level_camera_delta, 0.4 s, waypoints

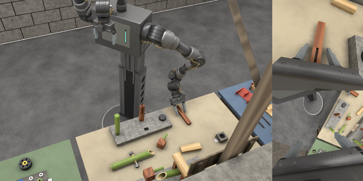R -157 897 1259, 0 100 0, 88 0 -47, 110. L 380 1531 1237, 30 71 -64, -90 -1 -43, 60. Base. Camera 1551, 2 72 69, 100 -3 0

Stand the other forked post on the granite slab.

R500500499 L500501499500500500460 B500500500
